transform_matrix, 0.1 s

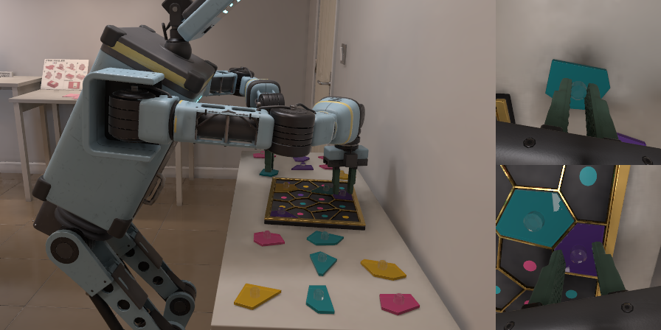R 570 11 35, 0 -1 -100, 98 20 0, 31. L 369 241 23, 0 0 -100, 26 97 0, 17. Base. Camera 334 -1221 472, -2 96 -29, 100 3 2
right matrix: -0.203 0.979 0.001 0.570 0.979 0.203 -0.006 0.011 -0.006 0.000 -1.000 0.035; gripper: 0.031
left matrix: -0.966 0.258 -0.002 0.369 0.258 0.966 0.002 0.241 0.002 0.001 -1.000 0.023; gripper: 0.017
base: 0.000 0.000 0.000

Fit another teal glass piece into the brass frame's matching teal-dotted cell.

right matrix: -0.220 0.975 0.001 0.571 0.975 0.220 -0.006 0.002 -0.006 0.000 -1.000 0.054
left matrix: -0.982 0.190 -0.002 0.371 0.190 0.982 0.001 0.236 0.002 0.001 -1.000 0.040; gripper: 0.000
